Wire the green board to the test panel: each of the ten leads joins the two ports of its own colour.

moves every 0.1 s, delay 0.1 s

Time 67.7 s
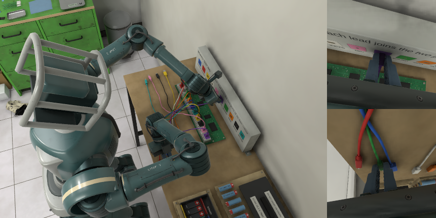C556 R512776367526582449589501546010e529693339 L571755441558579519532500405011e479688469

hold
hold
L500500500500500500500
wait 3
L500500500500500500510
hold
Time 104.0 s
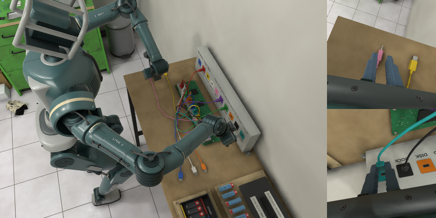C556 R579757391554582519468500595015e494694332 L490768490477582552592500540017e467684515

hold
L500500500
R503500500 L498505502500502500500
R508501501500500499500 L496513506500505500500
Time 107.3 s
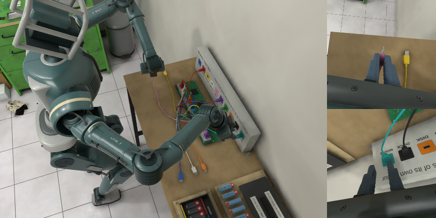C556 R577746389558581506489500599024e493690330 L491761491490582556598500517010e464677517

R477491486500518500500 L520473486501515500500e499483488
R476494486500518501500 L523477484500516500500e500486486
R476496486500518501500 L526481483500516500500
R476497486500518500500 L528484481500516500500
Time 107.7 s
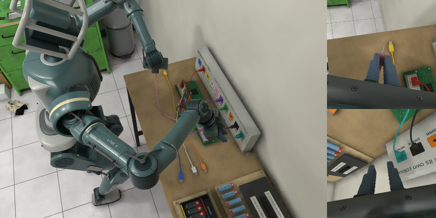C556 R565741382557581489520500598024e490688327 L500746485505582557600501491010e464669512

R476498486500517500500 L529488480500515500500
R475499485500517500500e496498496 L530491480500515499500
R475500485500518501500e497497497 L530494480500516499500
R475502486500518501500e498499498 L531497479499516500500
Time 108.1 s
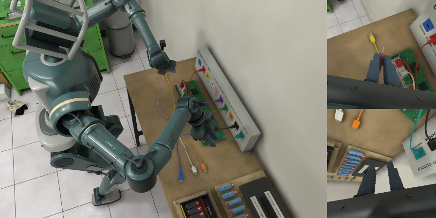C556 R554740375553581474545500589024e488688325 L513741476518582555595501467010e466668505

R476503486500518500500e497502496 L531498479499516500500
R476504485500518500500e497500497 L531499479500516499500
R476506485500518501500e497502496 L530499479500515499500
R477507486500517501500e497502496 L530500479500515500500
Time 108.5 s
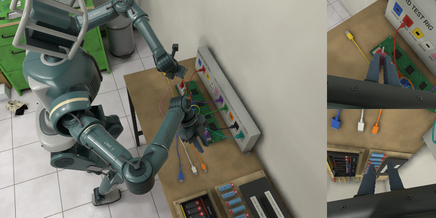C556 R543741369543581460568500573024e487688324 L527739467531582548584500445010e468671498

R477510486500517500500 L531501479500516500500
R478512487500518500500 L531502479500516500500
R479516488500518501500 L530504479499516499500
R481519489500518501500 L530506480499516499500
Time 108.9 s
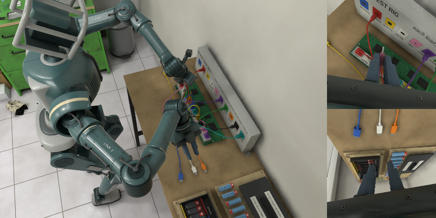C556 R532745363531581451585500552024e486690322 L540740457541582540568501427010e470676490

R484521490500518500500 L528511482500516500500
R487523492501517500500 L525519484500516500500
R490526494501517500500 L519525490500515499500
R493527496500518500500 L513528498500514499500
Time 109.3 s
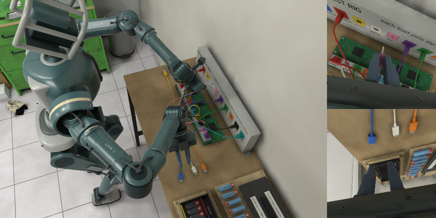C556 R526753359518582445595500530024e486693322 L551744450549582530551501414009e472684484

R495526498500516500500 L511524503499511500500
R497524499500512501500 L512516505499507500500
R499517499500507500500 L510508504500504500500
R500507500500503500500 L505503502
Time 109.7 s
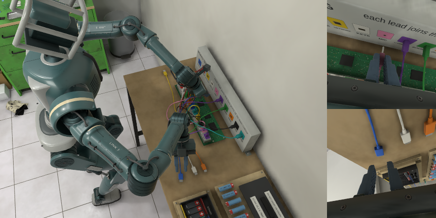C556 R522766357502582442600500504024e490697326 L558755449554582519533500406009e473691486

R500501500
hold
hold
R500510497501500500500 L503499502500500499500
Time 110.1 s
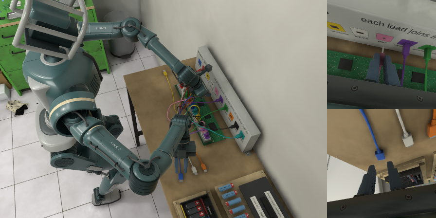C556 R522768357500582442600500501024e490697326 L559756450554582518532500405009e473692485

R501518494 L506499504
R501519494 L507500505500500499500
R501514497501499500476 L507500503
R500508500 L507500502
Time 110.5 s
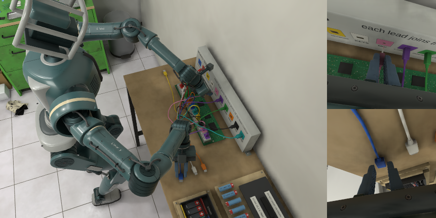C556 R523775355500582443600500501024e490699326 L562755451556581518532500405009e474692485

L506500502
L507500503
R500501500500500500500 L509500503
L510500503
